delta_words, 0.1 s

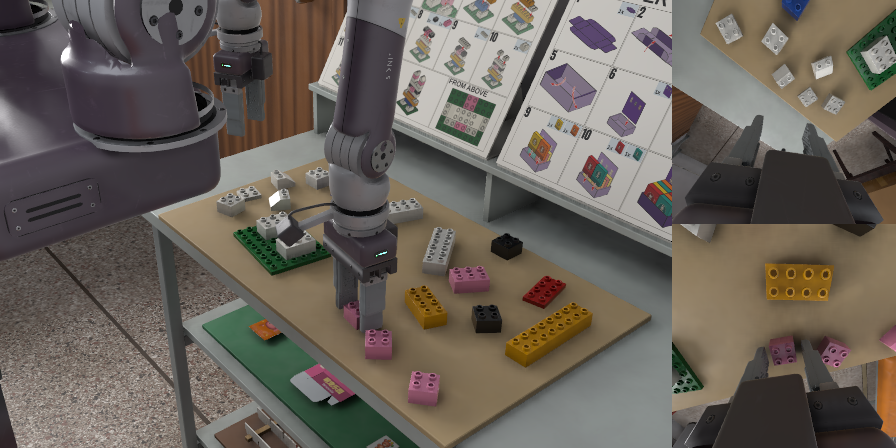R 23 611 849, 0 100 0, 50 0 -87, 48. L -150 518 1243, 0 100 0, -39 0 -92, 57. Base. Camera 639, 0 50 87, 100 1 0

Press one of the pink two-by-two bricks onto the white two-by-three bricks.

R left 1 away 1 tipaway 0 close 40 L right 0 B500500500
